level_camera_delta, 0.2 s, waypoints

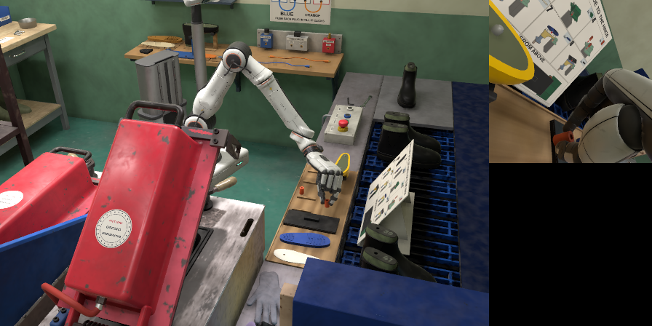R 297 1158 1598, -9 86 -50, 71 -30 -64, 4, tips 21 48 177, 22 83 178, 9 64 89, -14 60 80, -31 59 73. Base. Camera 1947, -2 52 85, 100 3 0

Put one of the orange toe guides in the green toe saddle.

R498496496500500501496t501508497i501493498m500500500r500500500l501500500 B500500500
